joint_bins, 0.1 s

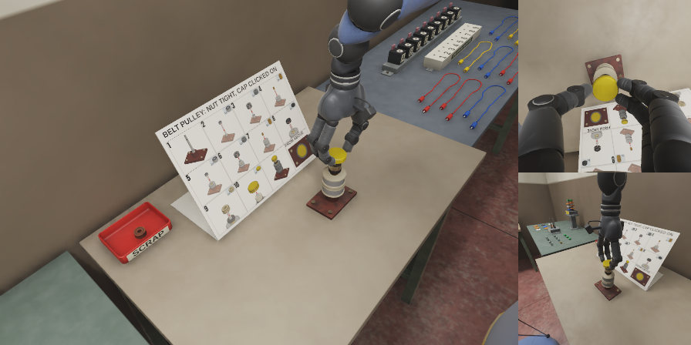R joints 140 45 -122 127 -74 29 97, 590 -246 172, 1 0 -100, 35 94 0, 40, tips 0 -32 176, 15 30 178, -15 30 178. Torso joints 540. Base. Camera 276 385 743, 49 -55 -67, -78 -62 -7

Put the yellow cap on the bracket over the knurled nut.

127 128 128 129 129 126 128 42 128 128 128 128 128 128 128 128 128 128 128 128 128
